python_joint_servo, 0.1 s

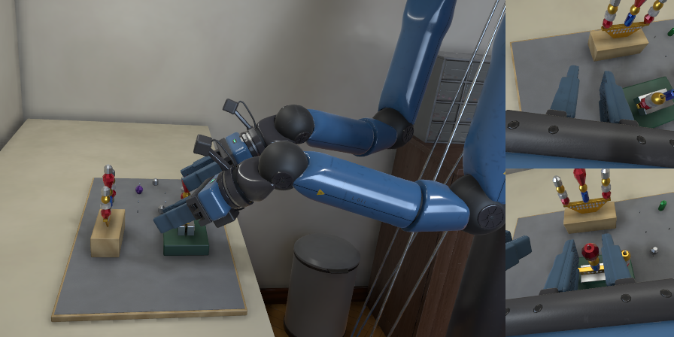R joints -39 3 101 -29 -51 -147, 561 58 143, 84 18 -51, 21 -98 0, 31. L joints 3 -5 109 17 -52 159, 581 186 121, 79 -20 -58, -24 -97 0, 28. Torso joints 690. Camera 474 943 514, -3 -93 -36, -100 0 9
right.servo_j([-0.673, 0.056, 1.766, -0.512, -0.897, -2.559])
right.gripper.move(0.031)
left.servo_j([0.044, -0.082, 1.897, 0.299, -0.900, 2.780])
left.gripper.move(0.028)
torso.move(0.690)

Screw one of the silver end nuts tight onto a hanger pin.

right.servo_j([-0.663, 0.024, 1.850, -0.470, -0.988, -2.601])
right.gripper.move(0.026)
left.servo_j([0.043, -0.082, 1.897, 0.299, -0.900, 2.781])
